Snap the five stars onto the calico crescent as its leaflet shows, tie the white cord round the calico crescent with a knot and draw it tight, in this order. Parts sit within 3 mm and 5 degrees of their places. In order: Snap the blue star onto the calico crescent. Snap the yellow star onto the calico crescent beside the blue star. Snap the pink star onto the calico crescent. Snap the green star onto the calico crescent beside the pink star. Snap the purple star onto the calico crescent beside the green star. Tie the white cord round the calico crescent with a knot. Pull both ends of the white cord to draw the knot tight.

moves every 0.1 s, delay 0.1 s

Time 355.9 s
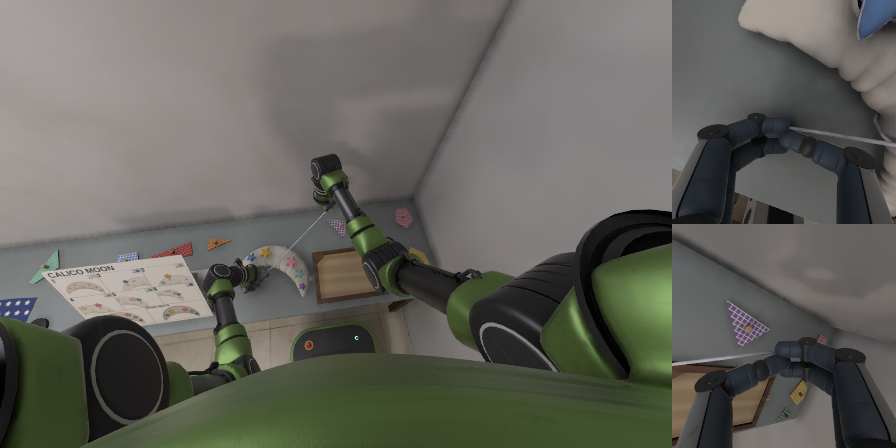C563 R502697379539586532566450555000t500498627i512500629m488501629e531641294 L420744309500600500581500558000t500504626i512497629m488499629e446654231 E492562

hold
hold
hold
hold
R502498502 L498500498
R501498503 L497500499
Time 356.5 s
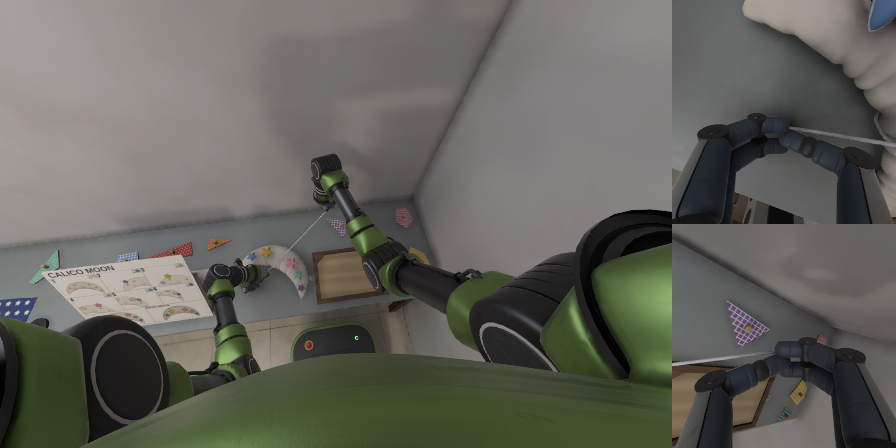C563 R502697379539586532566450555000t500498627i512500629m488501629e531641294 L420744309500600500581500558000t500504626i512497629m488499629e446654231 E492562

R501497504 L496501499
R501497505 L495501499
hold
Rm500488492 L497500498500500500500
hold
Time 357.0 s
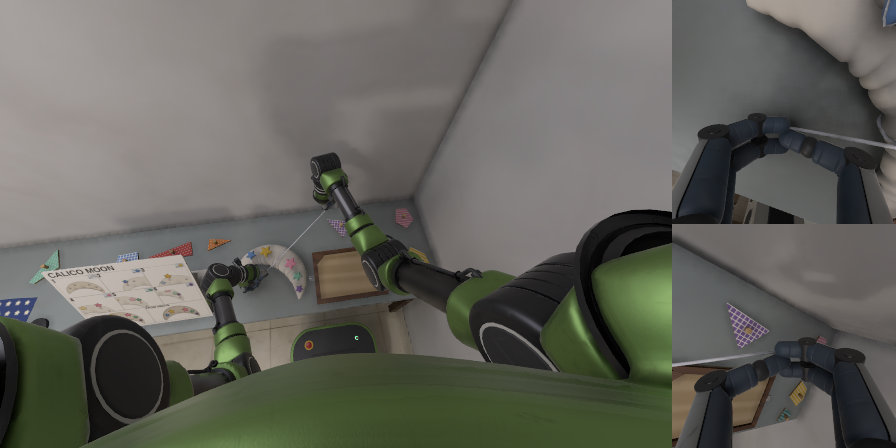C563 R502697380539586532566450555000t500497627i512500629m488501629e531640295 L419744310500600500581500558000t500504626i512497629m488499629e446654232 E492562

hold
hold
hold
R501499500 L501501499
R499500499 L502501500
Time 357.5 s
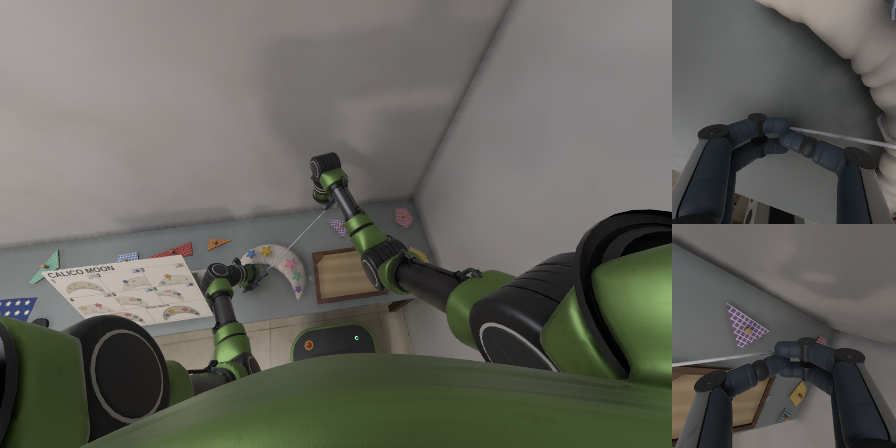C563 R502697381539586532566450555000t500497627i512500629m488500629e530640295 L418744310500600500581500558000t500504626i512497629m488499629e446654232 E492562

R498502497 L503501501
R497506496 L504501501
R496512495 L503500501
R496518494
R496522494
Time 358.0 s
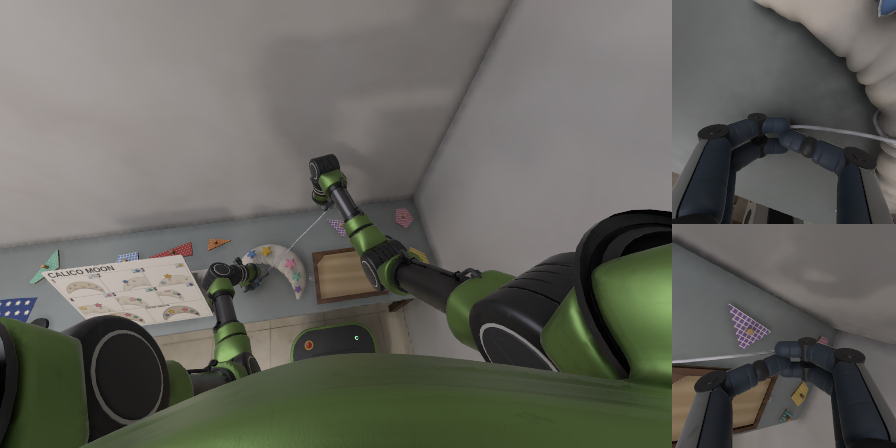C563 R501699380539586532567449555000t500497627i512500629m488501629e530640295 L419745311500600500581500558000t500504626i512497629m488499629e445654232 E492562

R496524494
R496523495
R496520496
R498514497
hold
